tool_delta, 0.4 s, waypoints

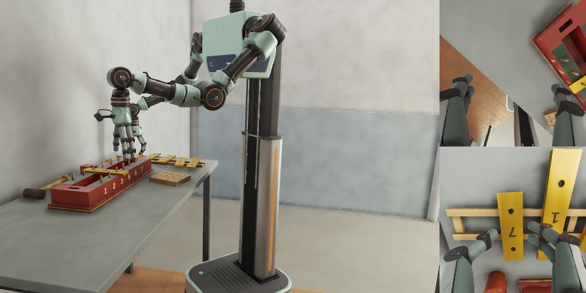R -460 410 1815, 2 100 0, 99 -2 -16, 50, tips 0 -34 145, 12 33 146, -12 33 146. L -312 241 1069, 0 100 0, -54 0 84, 126, tips 0 75 145, 12 -74 147, -12 -74 147. Base. Camera 1222, 0 20 98, 100 -2 0

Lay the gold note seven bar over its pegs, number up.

R500499525500500500501t500500500i500500500m500499500 L500500500 B500500500
